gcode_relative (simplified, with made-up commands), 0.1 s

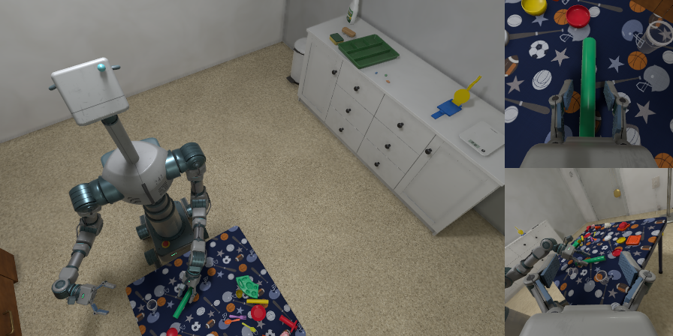R 399 -310 230, 62 78 -7, 69 -59 -43, 96. L 475 -42 32, 39 -54 -74, -81 -59 0, 53. Base. Camera 909 80 1608, -50 27 -82, 46 89 1

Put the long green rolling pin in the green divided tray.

T2 G91 G1 X1.0 Y-1.7 Z-2.8
